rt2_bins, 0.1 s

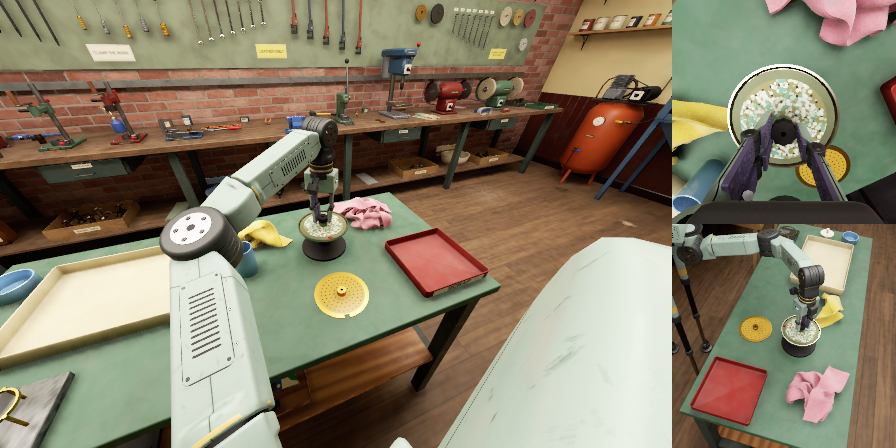R 698 -389 127, 0 0 -100, -82 -58 0, 29. Base. Camera 224 -55 516, 63 -51 -59, -63 -78 0

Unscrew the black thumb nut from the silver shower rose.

0 128 128 128 128 128 148 215 128 128 128
